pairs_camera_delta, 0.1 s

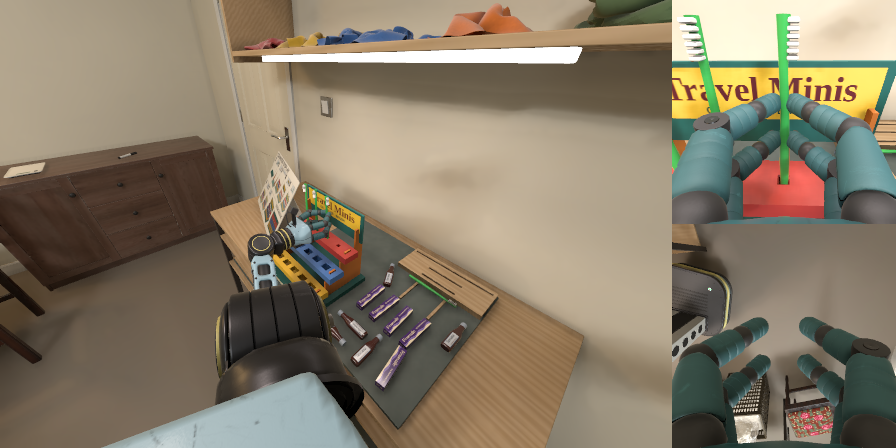R 473 542 -210, 2 83 55, 58 44 -68, 24, tips 19 -20 131, 19 20 131, -19 20 131, -19 -20 131. L -31 -15 753, 75 -38 54, 66 43 -61, 1, tips 19 8 130, 19 -9 131, -19 -9 131, -19 8 130. Base. Head 70 34. Camera 647, 0 -83 -56

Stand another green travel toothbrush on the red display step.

R: position x=+0 y=+0 z=+0 grip=+1 index index_x=+0 index_y=+0 index_z=+0 middle middle_x=+0 middle_y=+0 middle_z=+0 ring ring_x=+0 ring_y=-1 ring_z=+0 | L: position x=+0 y=+0 z=+1 rotation rx=-0.1 ry=-0.1 rz=+0.1 grip=-1 thumb thumb_x=+0 thumb_y=-3 thumb_z=-2 index index_x=+0 index_y=+5 index_z=-3 middle middle_x=+0 middle_y=+5 middle_z=-3 ring ring_x=+0 ring_y=-5 ring_z=-3 | base forward=+0 left=+0 turn_left=+0.0
